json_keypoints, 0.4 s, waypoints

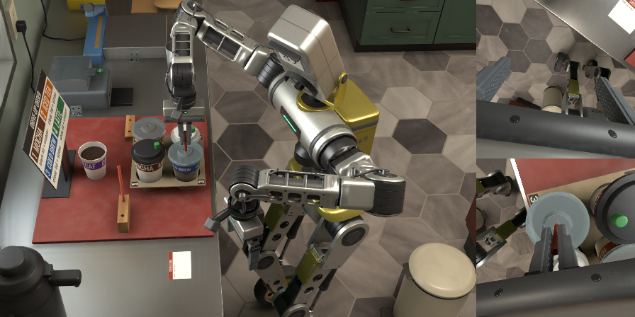R 368 -134 189, 5 14 -99, 94 -33 0, 8. L 394 314 251, 0 0 -100, 0 -100 0, 110. Base. Camera 813 1167 1461, -30 -65 -70, -92 40 3
{"right": {"points": [361.9, -150.9, 308.2, 354.5, -129.9, 189.5, 380.6, -139.1, 189.5]}, "left": {"points": [394.4, 313.7, 370.7, 394.4, 248.7, 250.7, 394.4, 378.7, 250.7]}, "base": [0.0, 0.0, 0.000]}

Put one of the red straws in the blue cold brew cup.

{"right": {"points": [361.6, -151.1, 292.8, 354.0, -130.0, 174.1, 381.0, -139.5, 174.1]}, "left": {"points": [394.3, 313.7, 370.8, 394.3, 248.7, 250.8, 394.3, 378.7, 250.8]}}
